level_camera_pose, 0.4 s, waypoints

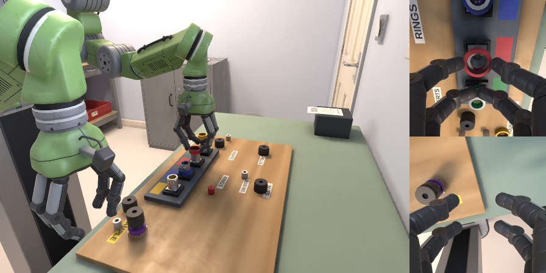R -186 266 314, 0 100 0, -56 0 -83, 40, tips 18 -28 147, 18 28 147, -18 28 147, -18 -28 146. L -26 297 624, 0 100 0, -93 0 37, 27, tips 18 21 146, 18 -22 146, -18 -8 142, -18 7 142. Base. Camera 374, -1 40 91, 100 2 0
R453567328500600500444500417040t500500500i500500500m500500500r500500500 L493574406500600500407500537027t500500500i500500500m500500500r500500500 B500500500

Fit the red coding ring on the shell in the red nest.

L493578406500600500407500537012t500489497i500514495m500501500r500499500
